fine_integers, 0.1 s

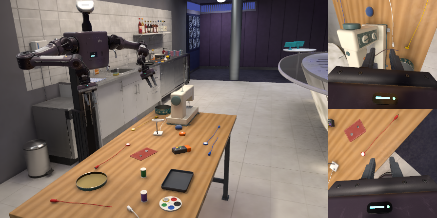R 407 -301 1110, 44 -10 -89, -47 -87 -14, 34. L 408 303 1110, 44 10 -89, -88 -15 -45, 34. Base. Camera 1716 -1293 1531, -58 76 -29, 80 60 -3
40687,-30060,110998,-29327,7872,-7314,3362,40790,30304,111023,-20950,17646,-3963,3418,0,0,0

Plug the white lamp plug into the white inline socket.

40761,-30170,110880,-29324,7872,-7314,3362,40826,30219,110950,-20948,17648,-3949,3418,9,-18,0
